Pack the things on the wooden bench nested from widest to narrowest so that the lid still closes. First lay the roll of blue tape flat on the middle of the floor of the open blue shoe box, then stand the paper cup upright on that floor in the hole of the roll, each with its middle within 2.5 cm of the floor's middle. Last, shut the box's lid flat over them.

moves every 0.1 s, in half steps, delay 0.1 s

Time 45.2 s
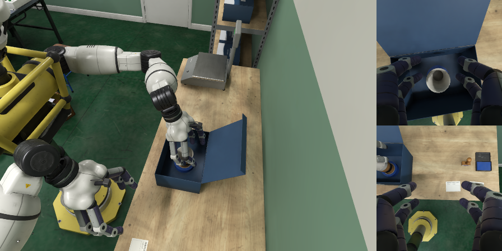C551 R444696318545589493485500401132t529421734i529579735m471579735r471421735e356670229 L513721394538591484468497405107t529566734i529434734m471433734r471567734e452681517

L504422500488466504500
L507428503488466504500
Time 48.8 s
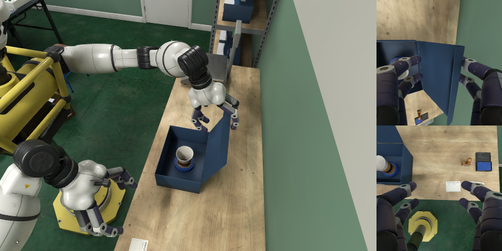C551 R444696318545589493485500401132t529421734i529579735m471579735r471421735e355670229 L536686412542591492589458483107t529567734i529434734m471433734r471567734e452666510

L404464520499502502500e487426581
L402464519499502502500e480418576
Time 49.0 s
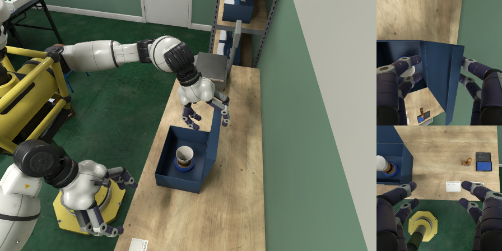C551 R444696318545589493485500401132t529421734i529579735m471579735r471421735e355670229 L528683414544589492588455483107t529567734i529434734m471433734r471567734e452662515

L404492520499502502500e484456567
L404528520498502499500
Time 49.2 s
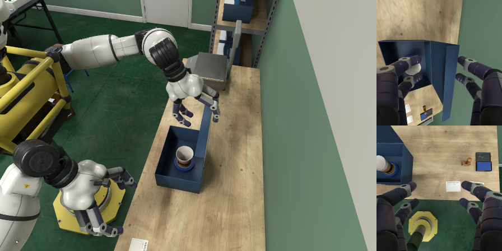C551 R443696318545589493485500401132t529421734i529579735m471579735r471421735e355670229 L518680416547588492586453484107t529567734i529434734m471433734r471567734e450654524

L415558520498502499500
L424570517498502499500
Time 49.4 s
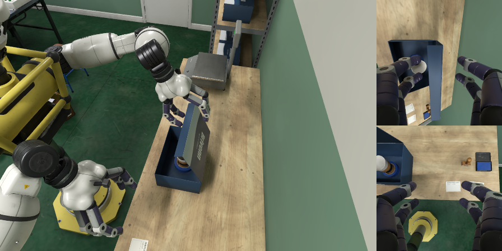C551 R444696318545589493485500401132t529421734i529579735m471579735r471421735e355670229 L508684418550586491585449484107t529567734i529434734m471433734r471567734e449654532

L437572511499502497500
L444576510499500497500
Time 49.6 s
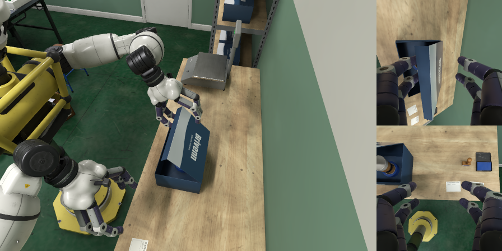C551 R444696318545589493485500401132t529421734i529579735m471579735r471421735e355670229 L500691419553584490583446484107t529567734i529434734m471433734r471567734e448658538

L456568508501500498500
L463558507500500500500
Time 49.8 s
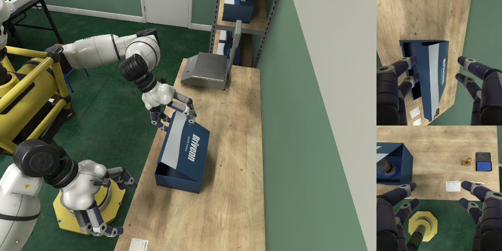C551 R444696318545589493485500401132t529421734i529579735m471579735r471421735e355670229 L495699421555582489581443485107t529567734i529434734m471433734r471567734e448663542

L471552503502500501500
L480544503502500501500
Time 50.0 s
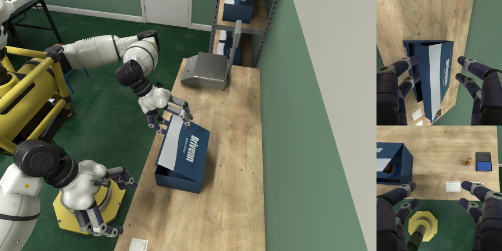C551 R444696318545589493485500401132t529421734i529579735m471579735r471421735e355670229 L491706421557581489580442485107t529567734i529434734m471433734r471567734e448668544

L488536502
L495526502
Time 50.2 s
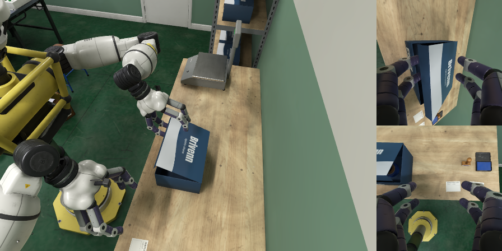C551 R444696318545589493485500401132t529421734i529579735m471579735r471421735e356670229 L489710421557581489580442485107t529567734i529434735m471433734r471567734e448670545

L499512502
L500504500
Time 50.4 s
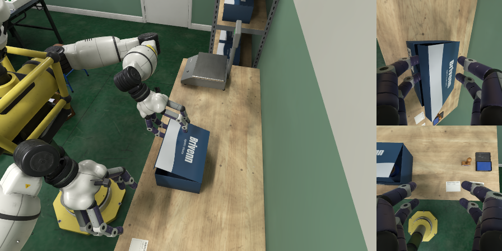C551 R444696318545589493485500401132t529421734i529579735m471579735r471421735e356670229 L489712422557582489580442485107t529567734i529434735m471433734r471567734e448671545

hold
hold
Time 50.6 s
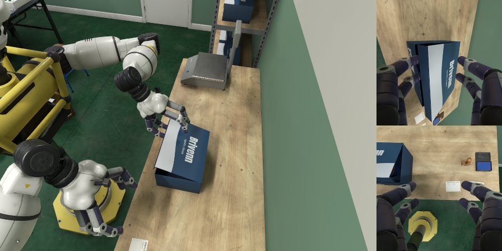C551 R444696318545589493485500401132t529421734i529579735m471579735r471421735e356670229 L489712422557582490580442484107t529567734i529434735m471433734r471567734e448671545

L493510501
L488520502
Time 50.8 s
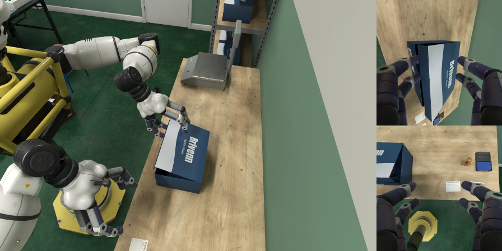C551 R444696318545589493485500401132t529421734i529579735m471579735r471421735e356670229 L489712422556582490581443484107t529567734i529434735m471433734r471567734e448671545

L488528502
L493528501
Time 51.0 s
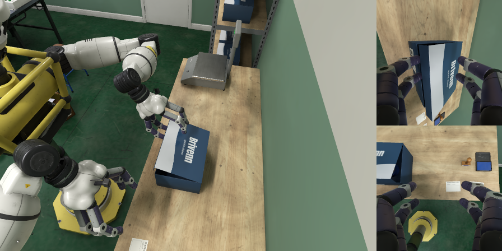C551 R444696318545589493485500401132t529421734i529579735m471579735r471421735e356670229 L487715422556582490580443484107t529567734i529434735m471433734r471567734e448673545

L496528500
L498526499
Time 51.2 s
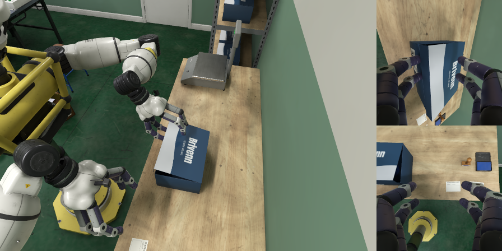C551 R444696318545589493485500401132t529421734i529579735m471579735r471421735e356670229 L487718422557582490580443484107t529567734i529434735m471433734r471567734e448675546

L500526500
L502528501e499512508
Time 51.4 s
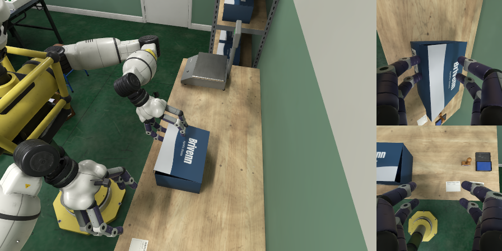C551 R444696318545589493485500401132t529421734i529579735m471579735r471421735e356670229 L487721422556582490580443484107t529567734i529433735m471433734r471567734e448676546

L502528501e499510508
L501524498e499508508
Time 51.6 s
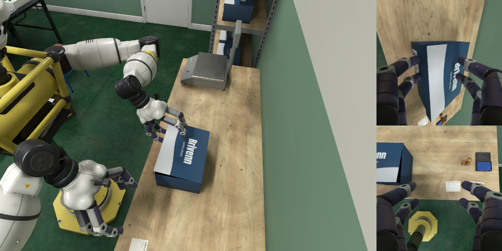C551 R444696318545589493485500401132t529421734i529579735m471579735r471421735e356670229 L487723422556582490580443484108t529567734i529433734m471433734r471567734e448677546

L501520498
L500514500
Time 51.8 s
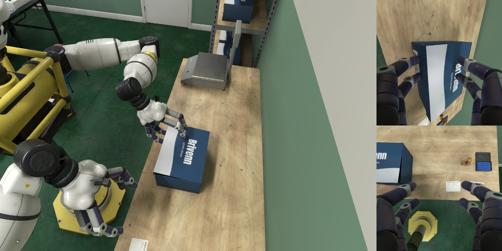C551 R444696318545589493485500401132t529421734i529579735m471579735r471421735e356670229 L487726422556582490580443484108t529567734i529433734m471433734r471567734e448678547

L500510500
L500508500
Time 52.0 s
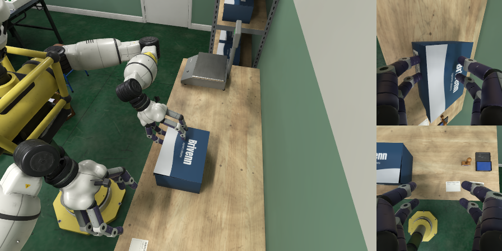C551 R444696318545589493485500401132t529421734i529579735m471579735r471421735e356670229 L487727422556582490580443484108t529567734i529433735m471433734r471567734e448678547

L500506500
L500506500
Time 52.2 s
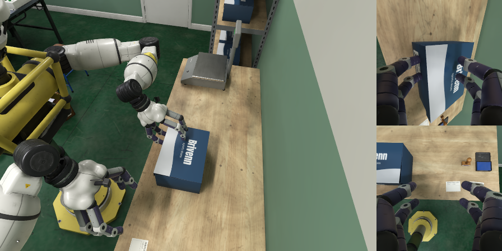C551 R444696318545589493485500401132t529421734i529579735m471579735r471421735e356670229 L487728422556582490580443484108t529567734i529433735m471433734r471567734e448679547

L500506500
L500508500
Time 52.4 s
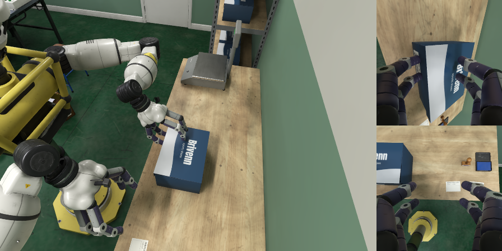C551 R444696318545589493485500401132t529421734i529579735m471579735r471421735e356670229 L487729422556582490580443484108t529567734i529433735m471433734r471567734e447679547

L500506500
L500506500
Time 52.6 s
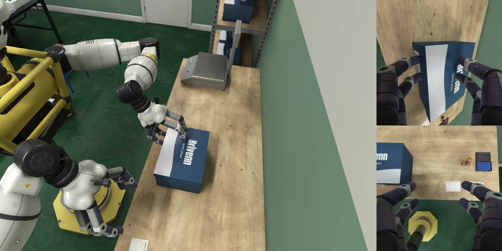C551 R444696318545589493485500401132t529421734i529579735m471579735r471421735e356670229 L487730422556582490580443484108t529567734i529433735m471433734r471567734e447680547

L500506500
L500506500
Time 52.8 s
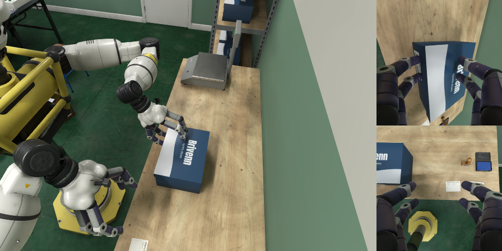C551 R444696318545589493485500401132t529421734i529579735m471579735r471421735e356670229 L487730422556582490580443484108t529567734i529433735m471433734r471567734e447680547

hold
hold
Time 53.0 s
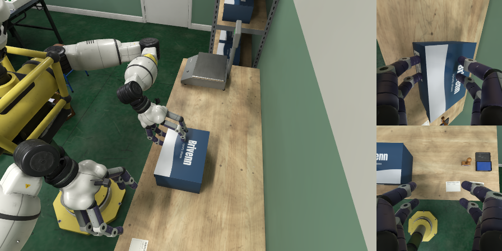C551 R444696318545589493485500401132t529421734i529579735m471579735r471421735e356670229 L487731422556582490580443484108t529567734i529433734m471433734r471567734e447680547

hold
L484494502t500512500i500488500m500488500r500512500
L465484507t500524500i500476500m500476500r500524500
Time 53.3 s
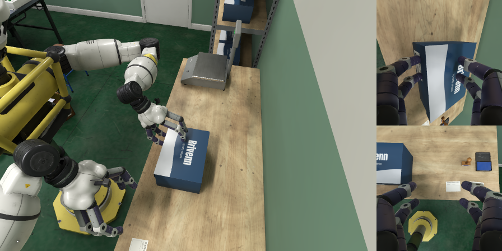C551 R444696318545589493485500401132t529421734i529579735m471579735r471421735e356670229 L487731422556582490581443484108t529567734i529433735m471433734r471567734e447680547

L446470515499500502500t500525500i500471500m500472500r500528500
L439458523500500504500t500518500m500481500
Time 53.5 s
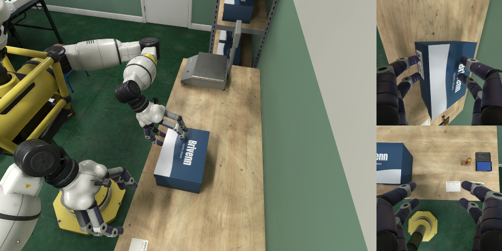C551 R444696318545589493485500401132t529421734i529579735m471579735r471421735e356670229 L484729423556582489580443484132t529580735i529422735m471421735r471579735e447680547

L442444533501500507500
L448432539504500510500
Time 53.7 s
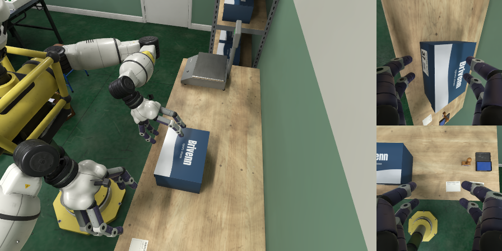C551 R444696318545589493485500401132t529421734i529579735m471579735r471421735e356670229 L475724426556582488581443485167t529596735i529403735m471404735r471596735e446676550

L451424543504500512500t500502500e491448518
L451426541505500515500t500501500r500501500e490444520
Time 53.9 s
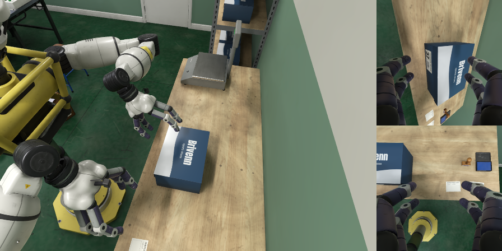C551 R444696318545589493485500401132t529421734i529579735m471579735r471421735e355670229 L470716430553584489582446484170t529597735i529402735m471403735r471597735e445672553

L453426542506498513500e484420524
L457434537504498512500e475404529
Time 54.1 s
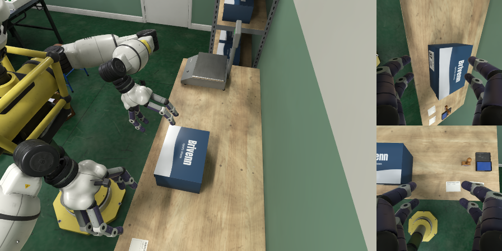C551 R444696318545589493485500401132t529421734i529579735m471579735r471421735e355670229 L464708435550586489584449483171t529598735i529402735m471403735r471597735e444664556

L467446528504498510500e473404530
L478462522e476426523
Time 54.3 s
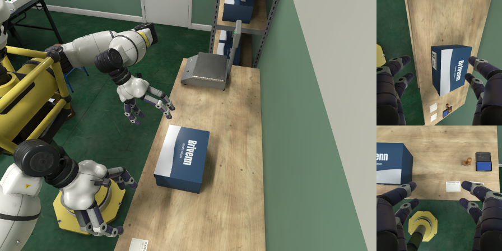C551 R444696318545589493485500401132t529421734i529579735m471579735r471421735e356670229 L460702438547588490586452483171t529598735i529402735m471403735r471598735e440654560

L491482512502500505500e485460511
hold
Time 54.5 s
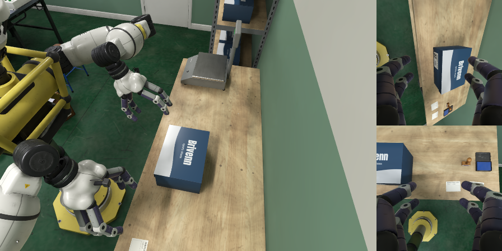C551 R443696318545589493485500401132t529421734i529579735m471579735r471421735e356670229 L458699440546588491587453483171t529598735i529402735m471403735r471598735e439651561

hold
hold
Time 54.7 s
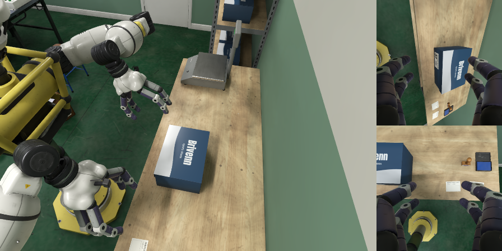C551 R444696318545589493485500401132t529421734i529579735m471579735r471421735e356670229 L458698440545589491587454483171t529598735i529402735m471403735r471598735e438649561

hold
hold
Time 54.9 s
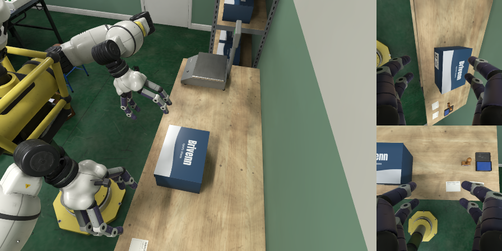C551 R444696318545589493485500401132t529421734i529579735m471579735r471421735e356670229 L458698440545589491587454483171t529598735i529402735m471403735r471598735e438649561

L500500500
hold
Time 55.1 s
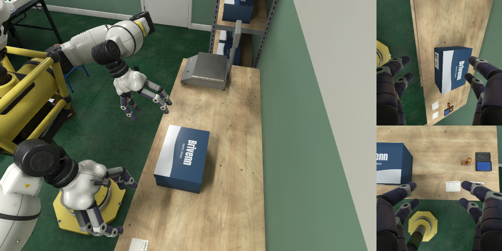C551 R444696318545589493485500401132t529421734i529579735m471579735r471421735e356670229 L458698440545589491587454483171t529598735i529402735m471403735r471598735e439649561

hold
hold
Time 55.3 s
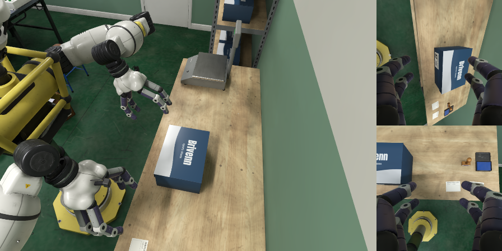C551 R444696318545589493485500401132t529421734i529579735m471579735r471421735e356670229 L458698440545589491587454483171t529598735i529402735m471403735r471598735e439649561

hold
hold
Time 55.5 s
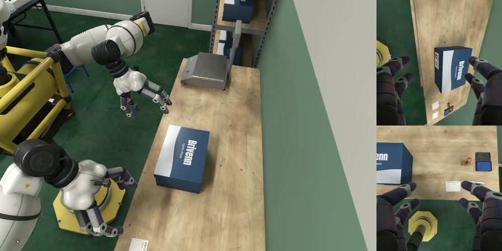C551 R444696318545589493485500401132t529421734i529579735m471579735r471421735e356670229 L458698440545589491587454483171t529598735i529402735m471403735r471598735e439649561

done
